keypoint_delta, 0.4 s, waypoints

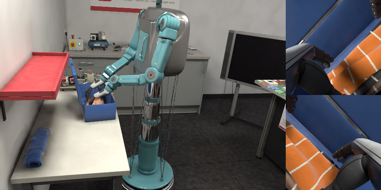R -310 717 1693, -6 100 -2, -93 -6 -36, 93, tips 16 -6 125, 21 100 126, 4 103 126. L -255 717 1524, -6 100 -2, 96 6 26, 94, tips 15 7 125, 21 -104 125, 4 -100 127. Base. Camera 768, 2 37 93, 100 -6 0

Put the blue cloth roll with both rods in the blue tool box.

R502496501503502500495499497t500494498i500506498m500503499 L502497501504501501496499499t499506499i500498499m500493498 B500500500
